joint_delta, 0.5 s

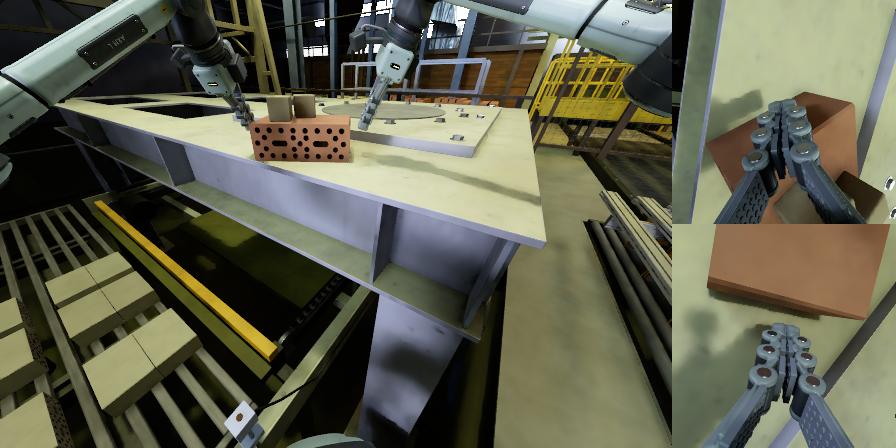R joints 117 35 -95 66 106 -81 -47, 720 -186 1080, 39 24 -89, 91 -22 34, 0. L joints 98 20 -63 62 -112 86 114, 783 90 1076, 58 -17 -80, 77 -20 60, 0. Torso joints 290. Camera 156 -16 1170, 82 -15 -55, -17 -98 0

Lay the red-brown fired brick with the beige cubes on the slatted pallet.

R488481506493497511509500 L496481496494495490511501
